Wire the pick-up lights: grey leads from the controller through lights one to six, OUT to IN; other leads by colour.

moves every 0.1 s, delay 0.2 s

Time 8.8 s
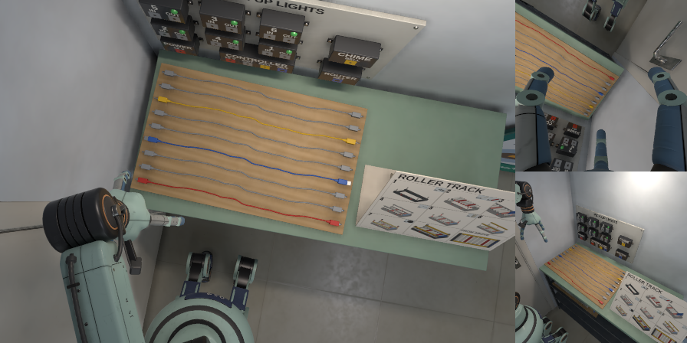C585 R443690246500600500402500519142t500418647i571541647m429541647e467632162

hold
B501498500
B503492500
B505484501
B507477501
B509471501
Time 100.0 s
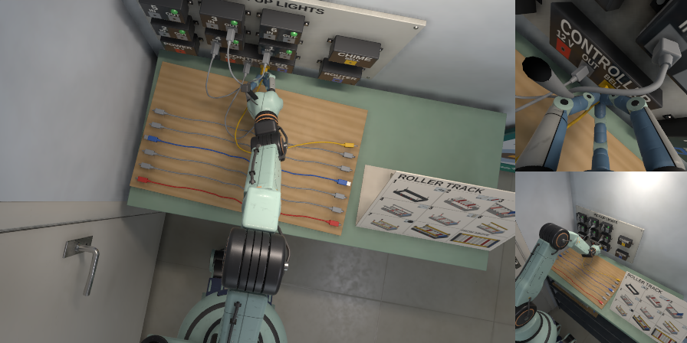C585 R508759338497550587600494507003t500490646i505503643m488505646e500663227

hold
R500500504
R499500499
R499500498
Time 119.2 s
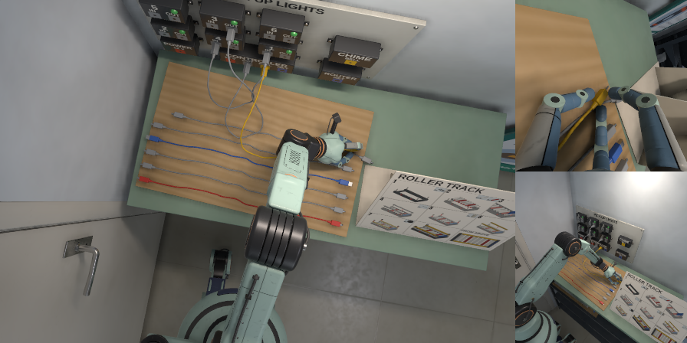C585 R576782290579562507538461416024t500480646i518510647m483510646e511675235

Rm497501501
R501503500
Rt500494502
Rm496501501
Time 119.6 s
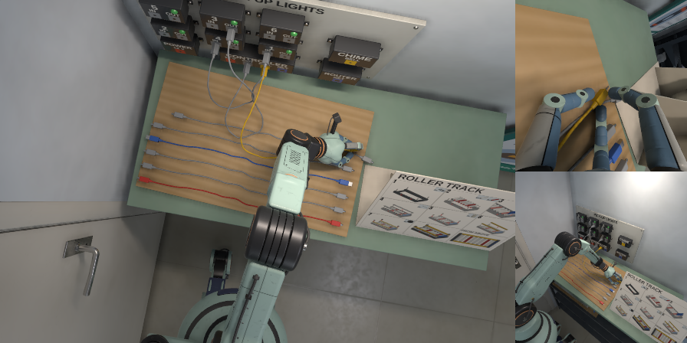C585 R576782290579561507537461416024t500480646i518510647m483510646e511675235

hold
hold
R497493498t500493502
R492485497
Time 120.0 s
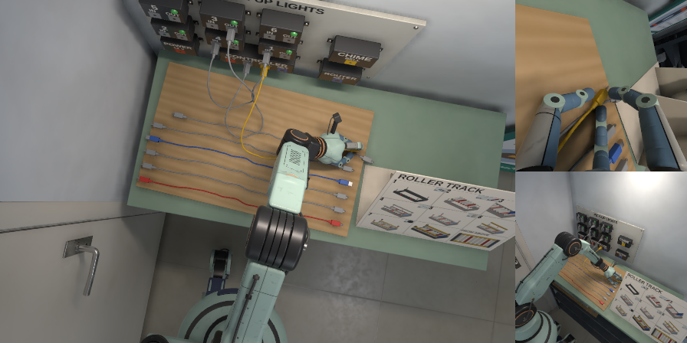C585 R577782291579561506537461416024t500480646i518510647m482510646e511675235

R487484497t500499500m500501500
R485489496t500504499m502500499
R490495498
Rt500504499
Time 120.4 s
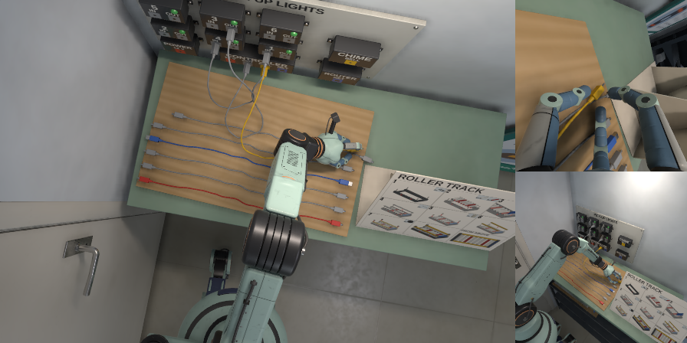C585 R574777289579561506537461416031t500474648i518510647m479511647e508671232

R500500500
hold
R499501500
R494507502500498500500
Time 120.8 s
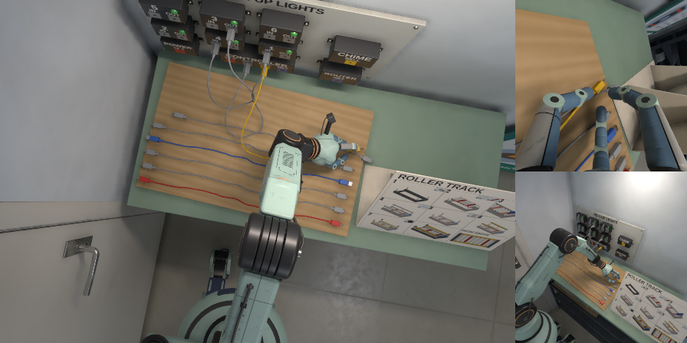C585 R571776289579562506537461416026t500479647i518510647m481511646e507670232

R489512504
R491514503
R495512501500499500500
R499506497
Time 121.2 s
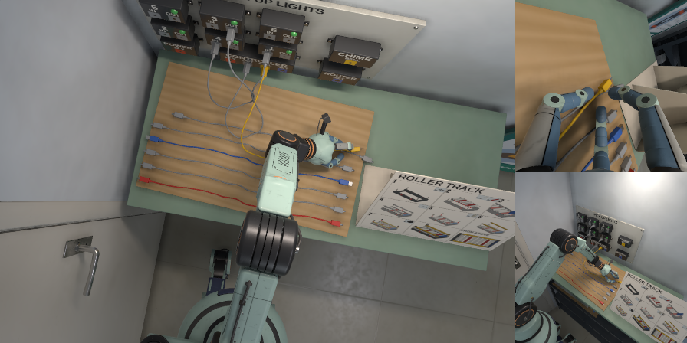C585 R568780290578562508539461417026t500479647i518510647m481511646e506671233

R501502493
R501501491
R501501492
R501500497
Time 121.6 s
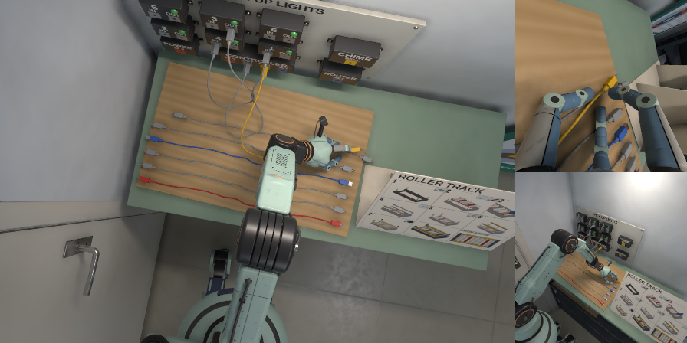C585 R567782289578561508540461417026t500479647i518510647m481511646e506672234

R500500502
R501501505
R503500505
R505500503t500499500
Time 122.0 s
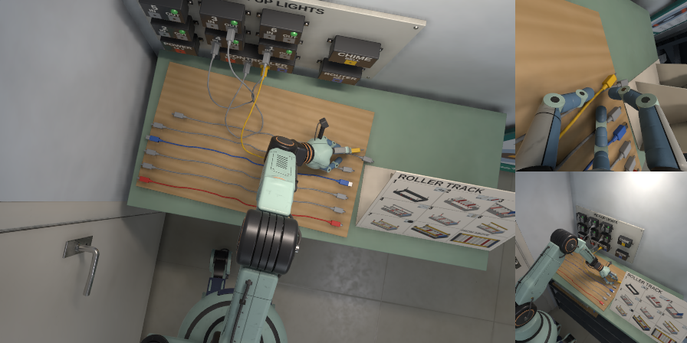C585 R568782287578561508540461417026t500479647i518510647m481511646e506672233

R508500502
R520501503
R530501503
R523502501
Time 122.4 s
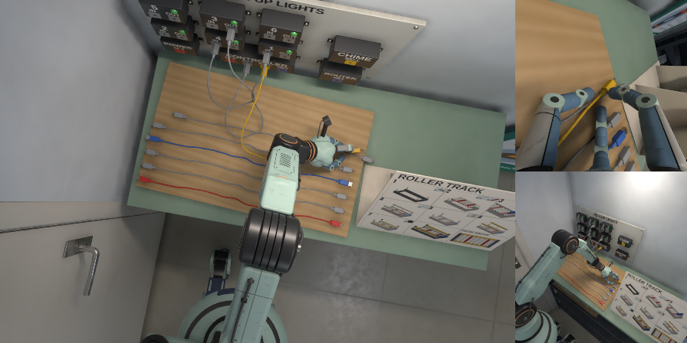C585 R570782289578562508540461417026t500479646i518510647m481511646e507673234

R511502499
R504502499t500498501m500499501
R502502500
hold
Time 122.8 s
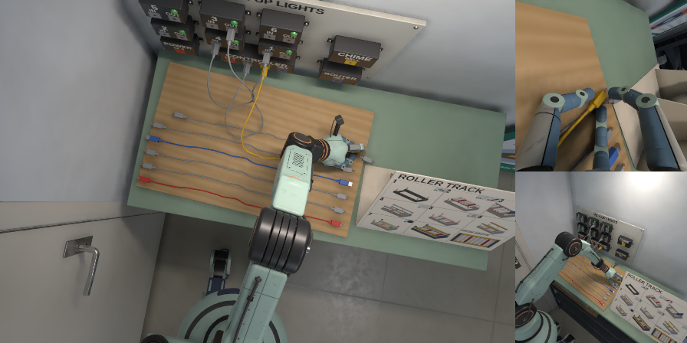C585 R579782289578562508540461417025t500480646i518510647m482511646e512674234

Rt500497502m499500501
hold
Rt500502501i496498500m504497500
R502503500t500504501
R502504500t500504500i496498500m504497500
Rt500504500i496498500m505497500
